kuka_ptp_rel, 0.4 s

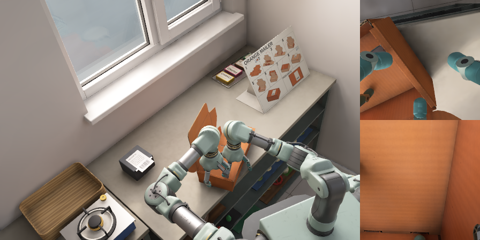R joints 62 3 -51 72 108 -138 -89, 549 5 17, -6 11 -99, -97 -26 2, 142, tips 0 -83 146, 71 41 147, -71 40 147. L joints 79 27 -71 100 131 -133 73, 499 115 103, 0 0 -100, -70 72 0, 72, tips 0 44 146, 38 -22 146, -38 -22 146. Torso joints 263. Base. Camera -311 405 1291, 70 -17 -70, -35 -93 -13

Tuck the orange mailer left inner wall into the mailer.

R: PTP_REL {A1 -0.05, A2 -0.10, A3 0.11, A4 -0.26, A5 -0.23, A6 0.09, A7 -0.28}
R: SET_thumb({thumb_x 0.0, thumb_y 1.3, thumb_z 0.2})
R: SET_middle({middle_x -0.2, middle_y 1.2, middle_z -0.8})
L: PTP_REL {A1 -3.66, A2 -0.45, A3 1.79, A4 -0.25, A5 -2.69, A6 -0.90, A7 -0.05}
L: GRIP(72.4)
